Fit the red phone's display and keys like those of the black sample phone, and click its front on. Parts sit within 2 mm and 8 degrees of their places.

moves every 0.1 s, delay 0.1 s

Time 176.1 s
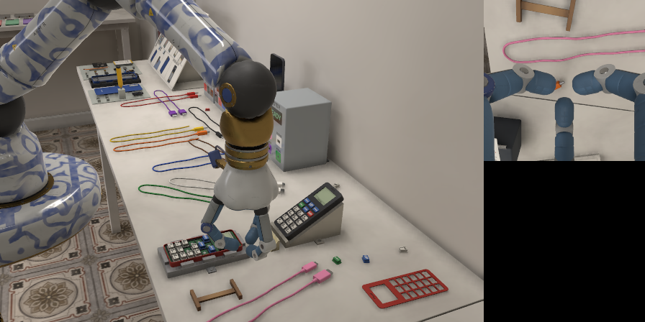C526 R502610400500600500600500503018t500483633i514508633m485508633e448519453

R500479501e500478500
R500479500e500478500
R500479500e500478500
R500479500e500479500
R500482500e501480500
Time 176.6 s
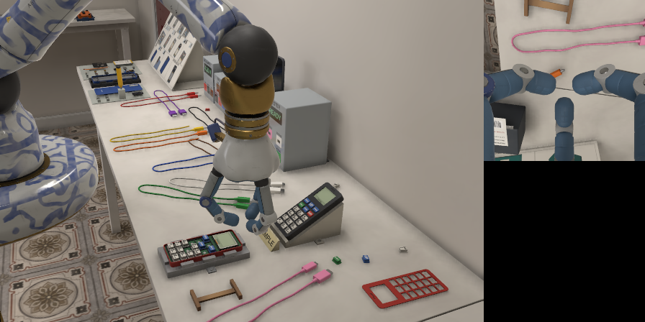C526 R502598400500600500600500503018t500483633i514508633m485508633e448508453

R500487500e502483500
hold
hold
hold
hold
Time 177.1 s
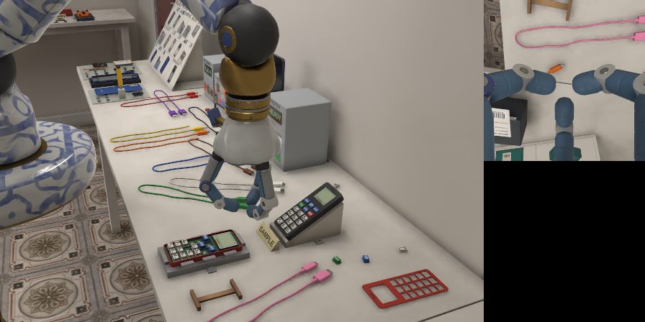C526 R502593400500600500600500503018t500483633i514508633m485508633e448501453

hold
hold
B505501500
B512502501
B520503502
B527504502
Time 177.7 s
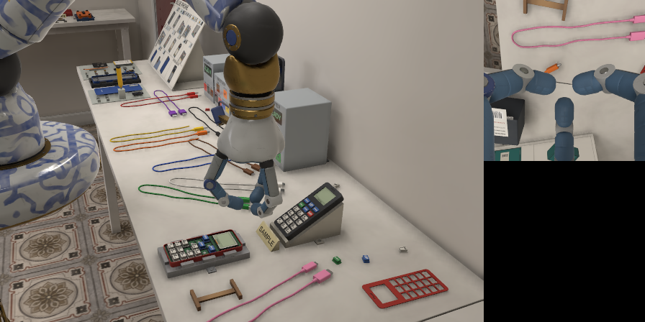C526 R505593402500600500600500503018t500483633i514508633m485508633e450501454

B534506502
B539507503
B542507503
B543507503
B543507503
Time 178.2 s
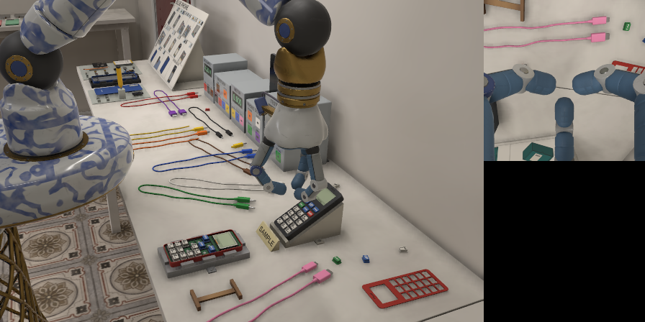C526 R522593413500600500600500504018t500483633i514508633m485508633e466501464

B542507503
B539506503
B535506503
B528505502
B521504501
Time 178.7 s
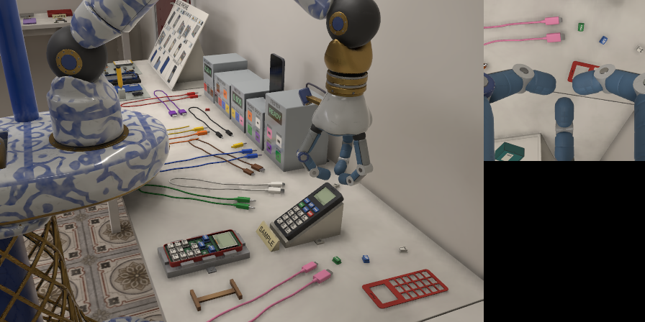C526 R540593425500600500600500505018t500483633i514508633m485508633e484501476

B513502501
hold
hold
hold
hold
